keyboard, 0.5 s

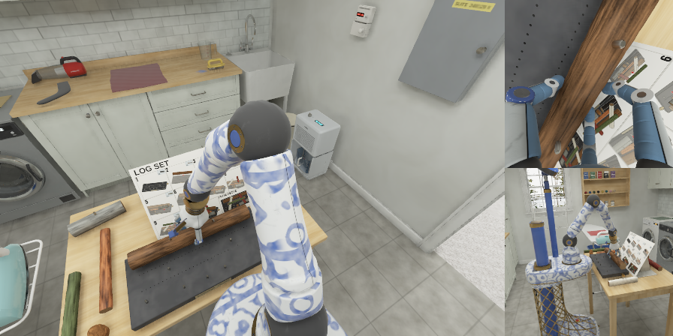R -213 692 404, -25 97 7, -45 -18 88, 57, tips 0 -49 147, 25 16 145, -26 16 145. Base. Head -28 44. Camera 777, 0 69 72, 100 0 0

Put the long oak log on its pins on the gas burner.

> f11 x15 thumb 0 -3 1 index -1 4 1 middle 1 5 1
